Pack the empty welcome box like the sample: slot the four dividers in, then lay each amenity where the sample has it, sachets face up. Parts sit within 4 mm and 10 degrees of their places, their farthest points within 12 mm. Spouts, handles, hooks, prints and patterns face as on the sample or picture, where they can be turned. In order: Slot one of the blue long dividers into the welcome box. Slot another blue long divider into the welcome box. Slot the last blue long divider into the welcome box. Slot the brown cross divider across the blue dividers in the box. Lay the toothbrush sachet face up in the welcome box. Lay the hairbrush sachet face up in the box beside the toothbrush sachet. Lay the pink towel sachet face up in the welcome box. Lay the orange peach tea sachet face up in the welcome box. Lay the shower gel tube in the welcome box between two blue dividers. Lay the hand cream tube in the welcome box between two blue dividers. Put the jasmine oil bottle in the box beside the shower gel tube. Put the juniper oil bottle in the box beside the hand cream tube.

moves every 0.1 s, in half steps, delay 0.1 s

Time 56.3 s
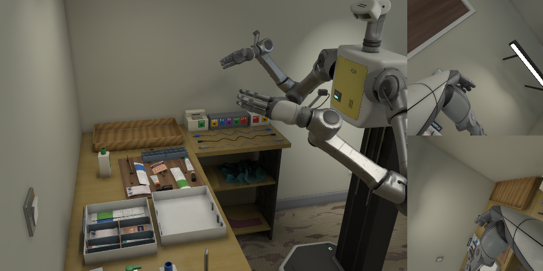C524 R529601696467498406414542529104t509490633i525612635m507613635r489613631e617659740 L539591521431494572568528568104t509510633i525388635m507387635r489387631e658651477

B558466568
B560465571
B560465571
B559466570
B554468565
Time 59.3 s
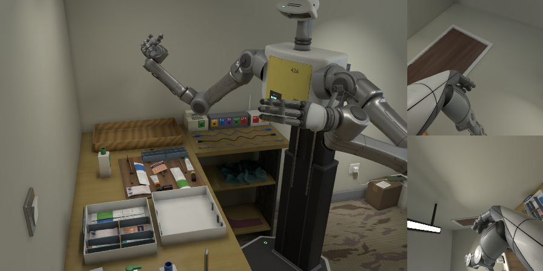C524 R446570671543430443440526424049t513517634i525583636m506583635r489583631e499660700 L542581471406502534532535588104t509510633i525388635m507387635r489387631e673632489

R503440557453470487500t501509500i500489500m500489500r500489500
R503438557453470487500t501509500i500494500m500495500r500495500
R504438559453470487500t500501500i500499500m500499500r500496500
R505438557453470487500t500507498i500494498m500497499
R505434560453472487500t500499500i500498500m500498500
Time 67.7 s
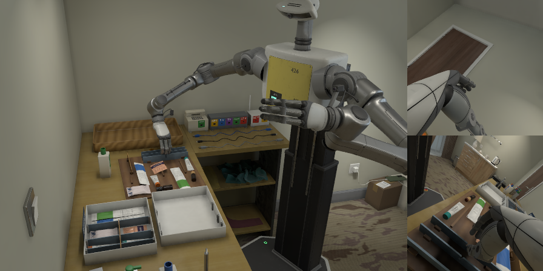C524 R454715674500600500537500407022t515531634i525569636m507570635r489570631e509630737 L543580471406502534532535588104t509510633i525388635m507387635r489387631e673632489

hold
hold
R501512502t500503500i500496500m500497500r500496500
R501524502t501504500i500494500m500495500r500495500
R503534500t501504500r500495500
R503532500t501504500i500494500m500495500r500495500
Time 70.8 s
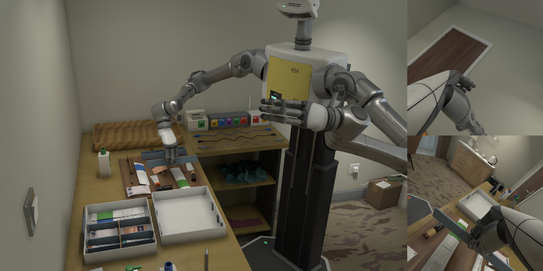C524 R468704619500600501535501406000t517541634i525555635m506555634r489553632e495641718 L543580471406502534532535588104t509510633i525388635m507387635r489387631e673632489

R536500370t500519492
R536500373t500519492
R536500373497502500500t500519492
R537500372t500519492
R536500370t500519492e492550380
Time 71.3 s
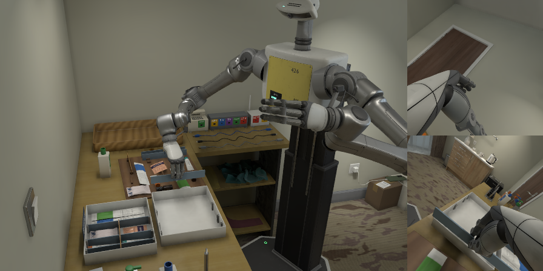C524 R477704585501600500534500406000t517541634i525555635m506555634r489553632e490656692 L543580470406502534532535588104t509510633i525388635m507387635r489387631e673632489

R535502371498502501500t500519493
R535502371t499519493
R534500374t499519493
R536500373498502501500t499519493r500496498
R534502374t499519493
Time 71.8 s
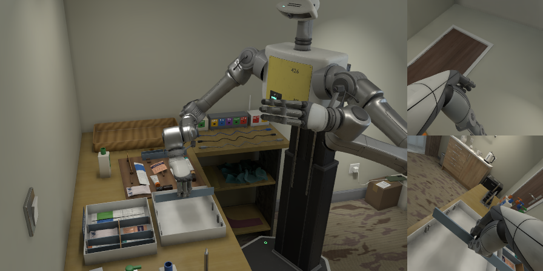C524 R486705552501600501533500406000t517541634i525555635m506555634r489553632e489663660 L543581470406502534532535588104t509510633i525388635m507387635r489387631e674632489

R534502377t499519493
R530506385498502501500t499519493
R521522424t499519493
R509536467t499519492
R502530496t499519492
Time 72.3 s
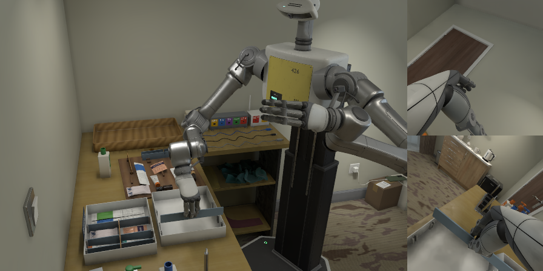C524 R492709527500600501532501405000t517541634i525555635m506555634r488553632e494663637 L543581470406501534532535588104t509510633i525388635m507387635r489387631e673632489

Rt499519492
R499500506t498519493
Rt498519493
Rt498519493
Rt498519493
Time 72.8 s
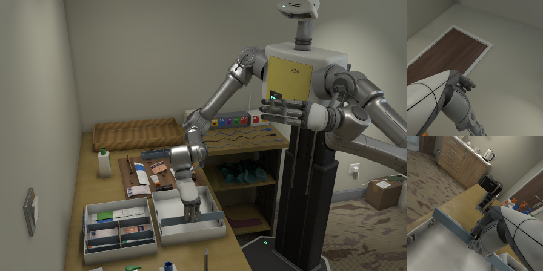C524 R492711528500600500532500405000t517541634i525555635m506555634r488553632e494664637 L543581470406502534532535588104t509510633i525388635m507387635r489387631e674632489

R498500504t498519493
Rt498519493
Rt498519493
Rt498519493
Rt498519493m500497498
Rt497519493
R500500503499500498500t497519493
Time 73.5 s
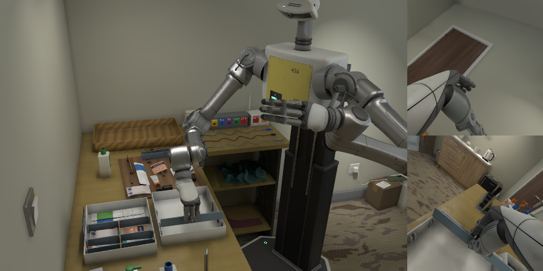C524 R492711528500600500532500405000t517541634i525555635m506555634r488553632e494664637 L543581470406502534532535588104t509510633i525388635m507387635r489387631e673632489

R498502504498500494500t497519493
R498506504498500491500t497519493
R497508503499500493500t497519493
R497506503501500494500t497519493
R497502503t497519493
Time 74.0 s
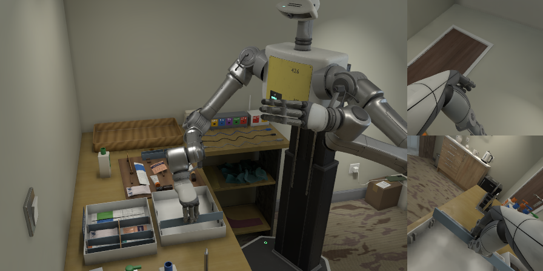C524 R491713528505600500531498405000t517541634i525555635m506555633r488553631e494664637 L543581470406502534532535588104t509510633i525388635m507387635r489387631e673632489

R498500501500500500500t497519493m500498499
R500502503500500503500t497519493
R501502502498500504500t496519493
R503504503498500507500t496519493
R503504503t496519493
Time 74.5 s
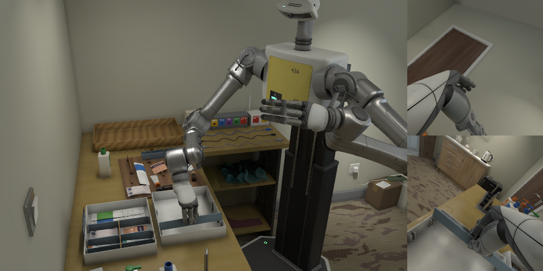C524 R491714528504600499531498405000t517541634i525555635m506555634r488553631e495664637 L543581470406502534532535588104t509510633i525388635m507387635r489387631e674632489

R504502505t496519493
R503500503498500501500t496519493
Rt496519493
Rt496519493
Rt496519493
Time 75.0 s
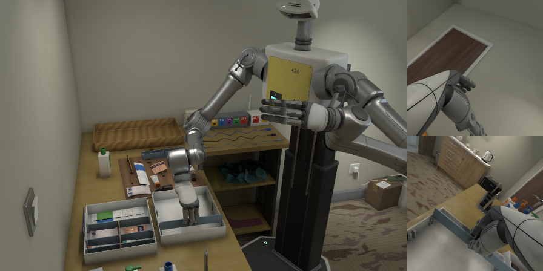C524 R491715528502600498532498405000t517541634i525555635m506555634r488553631e495665638 L543581470406502534532535588104t509510633i525388635m507387635r489387631e673632489

Rt496519493
Rt496519493
R501502502502500499500t495519493
R501504502t495519493
R503506503t495519493
R501508504t495519493
R501512504t495519493
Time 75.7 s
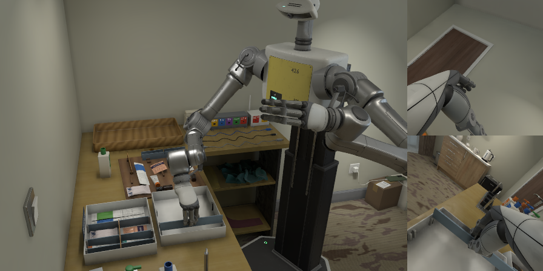C524 R491716528502600499532499405000t517541634i525555635m506555634r488552631e495665637 L543581470406502534532535588104t509510633i525388635m507387635r489387631e673632489

R500512503t495519493
R500512503t495519493
R501508502t495519493
Rt495519493
Rt494519493
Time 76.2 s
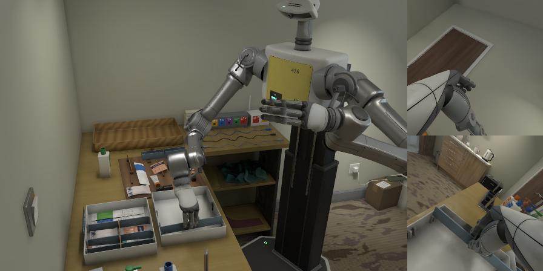C524 R491718528503600499532499405000t517540634i525555635m506555634r488553631e496666637 L543581470406502534532535588104t509510633i525388635m507387635r489387631e673632489

Rt494519493
Rt494519493
R501504504493500501500t494519493
R501514507480500501500t494519493
R500522510473500501500t494519493
R500526510469500500500t494519493
R502524509467500498500t494519493
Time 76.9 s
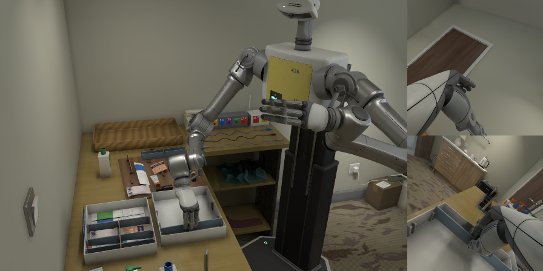C524 R491722528502599483532483407000t517540634i525555635m506555634r488553632e499670644 L543580470406502534532535588104t509510633i525388635m507387635r489387631e674632489

R499524508469500497500t494519493
R498520507475500497500t494519493
R499516506485502497500t493519493r501495498
R500510503t493518492
Rt493518493
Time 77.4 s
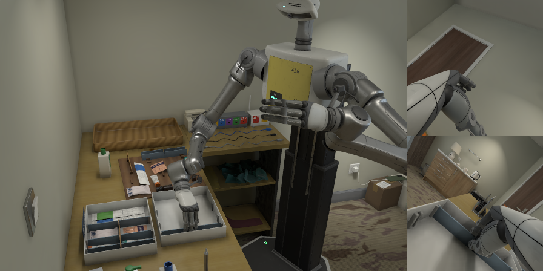C524 R491725528504594466530467411000t517541634i525555635m506555634r489554632e502673650 L543580470406502534532535588104t509510633i525388635m507387635r489387631e673632489

R501506502t493518493r500494497
Rt493518493
Rt493518493
R500498503t493518493
Rt493518493
Rt493518493m500497498
Rt494518493
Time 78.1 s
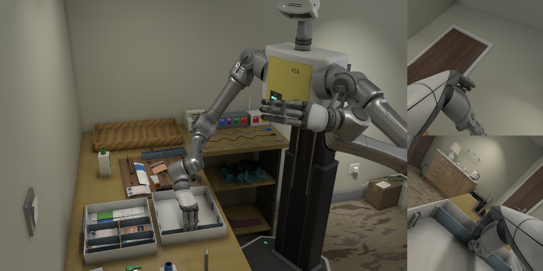C524 R491725528505594467530467411000t517541634i525555635m506555634r489554632e502673650 L543581470406502534532535588104t509510633i525388635m507387635r489387631e673632489

Rt494518493
Rt495513496i498492497m500498499r500496498
Rt498504499i499498499m500499500r500499499
Rt500499500i500501500m500501500r500501500
hold
Rt500499500m500501500r500501500
Rt500499500i500501500m500501500
Rt500497500i500503500m500503500r500503500
Rt499495500i500505500m500504500r500504500
Ri500503500
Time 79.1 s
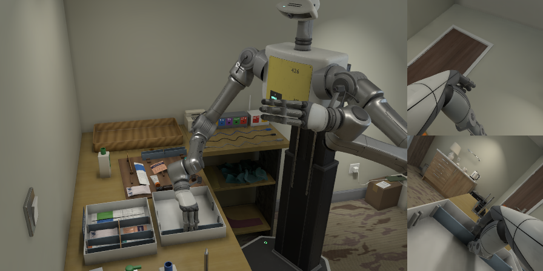C524 R491725528505594467530467411005t516537634i525559636m506558634r489557632e502673650 L543581470406502534532535588104t509510633i525388635m507387635r489387631e673632489

Rt500498500i500505500m500504501r500504499
Rt500501500i500504500m500504501r500506499
Rt500502500r500506499
Rm500503501
hold
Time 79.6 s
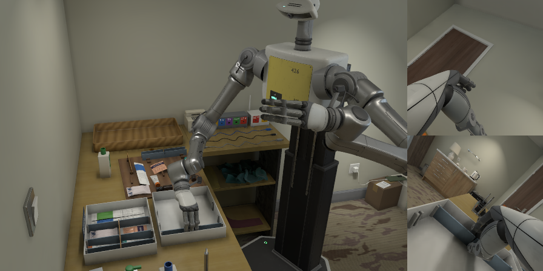C524 R491725528505594466530467411012t516536634i525565636m506564635r488565631e502673650 L543580470406502534532535588104t509510633i525388635m507387635r489387631e673632489

Rm501502501
Rm501502500
R501494502
R501472502
R499448508
R493428529
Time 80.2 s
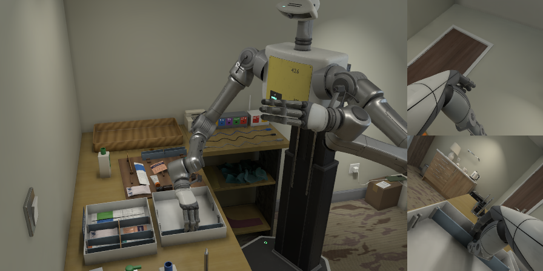C524 R491720529504594466530467411013t516536634i525565636m507566635r488566631e501673651 L543581470406502534532535588104t509510633i525388635m507387635r489387631e673632489

R487428557503498500500m500499500
R478452593506498501500
R471480619508498501500
R465496631508498501500
R465500631508498501500
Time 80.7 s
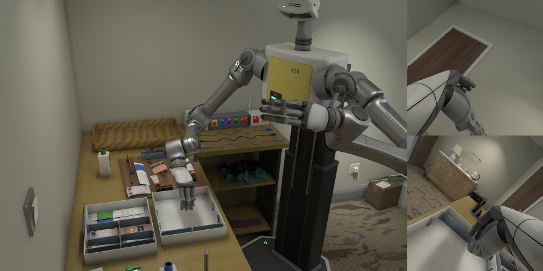C524 R485710552503596471532471410013t516536634i525565636m507565635r488566631e495667673 L543580470406502534532535588104t509510633i525388635m507387635r489387631e673632489

R465502631510498500500e489462604
R468502632510498500500
R466500633510498500500
R466500633508498501500
R466500633508498501500
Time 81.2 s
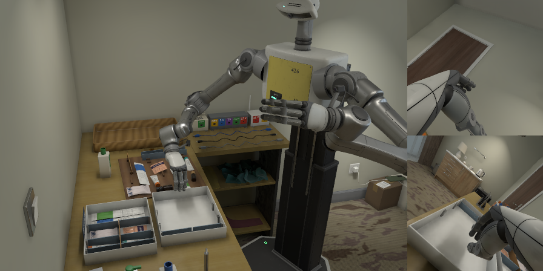C524 R476710585502598478533479408013t516536634i525565636m507565635r488566631e494656700 L543580470406502534532535588104t509510633i525388635m507387635r489387631e674632489

R466502633510498500500
R466502633510498500500
R465500631508498501500
R465498631508498501500
R465500631510498500500
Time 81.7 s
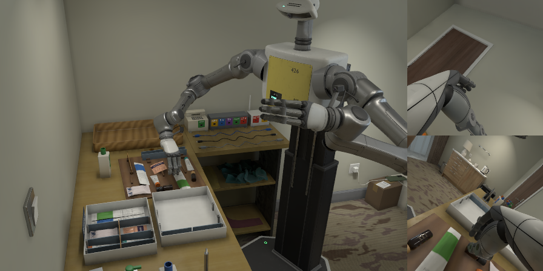C524 R468710618502599485535485407013t516536634i525565636m507565635r488566631e496639721 L543580470406502534532535588104t509510633i525388635m507387635r489387631e673632489

R465500631510498500500
R467500630508498501500
R467500630510498502500
R468500632511498501500
R467500630510498500500
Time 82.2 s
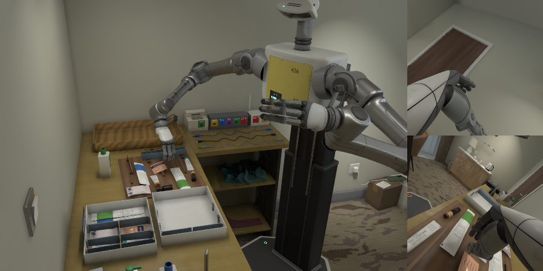C524 R459710652501600493536493407013t516536634i525565636m507565635r488566631e502624733 L543580471406502534532535588104t509510633i525388635m507387635r489387631e673632489

R468500629508498501500
R469502626508500501500
R473508612508500501500
R482526574
R494538533506498501500
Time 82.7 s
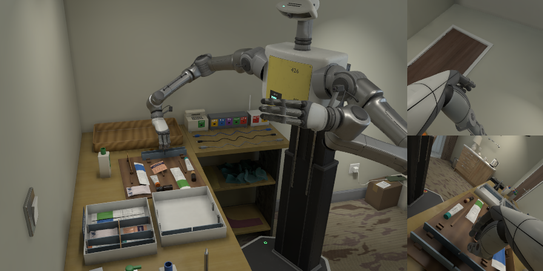C524 R452712679500600498537498407013t516536634i525565636m507565635r488566631e505619738 L543580471406502534532535588104t509510633i525388635m507387635r489387631e673632489

R499530508
hold
hold
hold
hold
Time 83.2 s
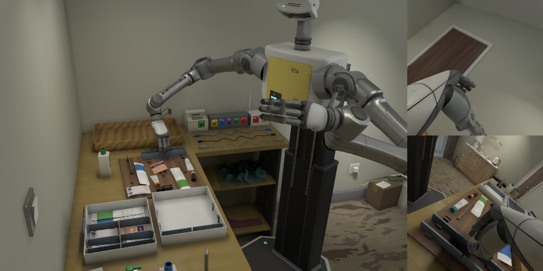C524 R451717682500600500538500407013t516536634i525565636m507565635r488566631e505623737 L543580471406502534532535588104t509510633i525388635m507387635r489387631e673632489

hold
R502498499
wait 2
R503500500t500499500i499501500m500501500r500501500
R504512499498502501500t499496500i499504500m500504500r500504500
R504524499m500505500
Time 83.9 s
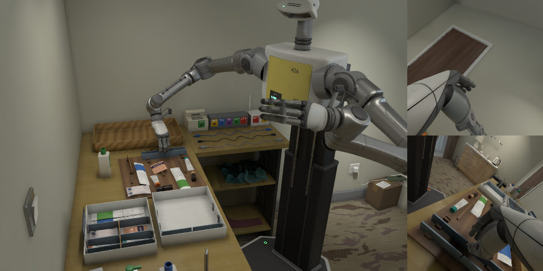C524 R451717681500600500538500407013t516536634i525565636m507565635r488566631e505623737 L543580471406502534532535588104t509510633i525388635m507387635r489387631e673632489

R504532499i500504500
R502530499r500502500
R501520502t500499500
hold
hold
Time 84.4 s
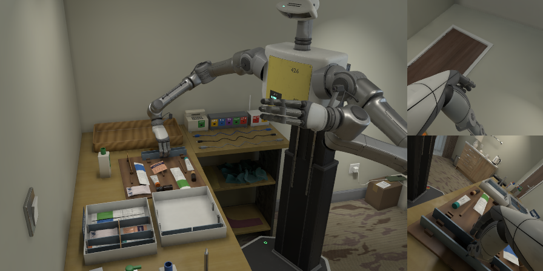C524 R451724681500600499537499407022t516532634i525570636m507570635r488570631e506628735 L542580471406502534532535588104t509510633i525388635m507387635r489387631e673632489

hold
Rt500503500i500496500m500497500r500497500
Rt501504500i500494500m500495500r500496500
Ri500494500r500496500
Rt501504500i500494499m500495500r500496500
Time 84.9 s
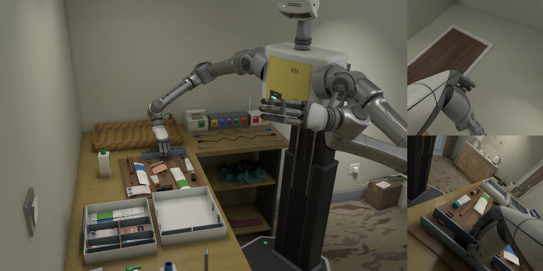C524 R451724681500600499537500407016t516534634i525566636m507567635r488568631e506628735 L543580471406502534532535588104t509510633i525388635m507387635r489387631e673632489

Ri500494499m500495500r500496500
Rt500503500i500494500m500495500r500496500
Rt500503500m500495500r500496500
Rt500503500i500496500m500495500r500496500
Rt500503501i500496500m500495500r500496500
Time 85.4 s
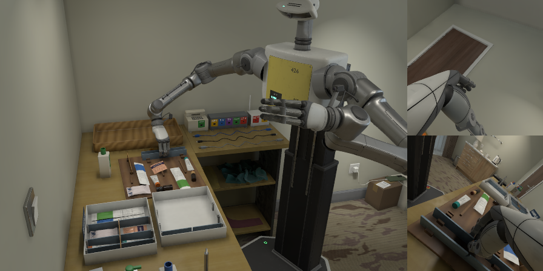C524 R451724681500600499537500407005t517538634i525559636m507560635r488562631e506628735 L543580471406502534532535588104t509510633i525388635m507387635r489387631e673632489

Rt501504501r500495500
Rt500506498i499496498m499499499r500493500
Rt501514494i498492496m499498498r500493500
Rt502521491i497488495m499496497
R502498499t502519492i498489495r500497499
